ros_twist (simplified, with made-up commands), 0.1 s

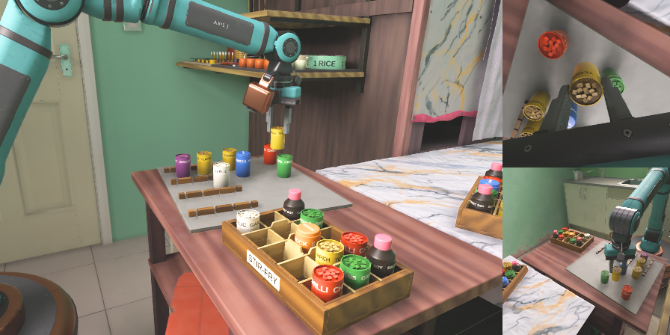R 880 -8 135, 0 0 -100, 60 -80 0, 40. Camera 332 -891 347, 44 84 -31, 89 -46 2

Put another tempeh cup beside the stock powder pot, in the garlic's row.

twist: {linear: {x: -0.115, y: -0.192, z: 0.019}, angular: {x: 0.00, y: -0.01, z: 0.11}}
gripper: {position: 0.036}
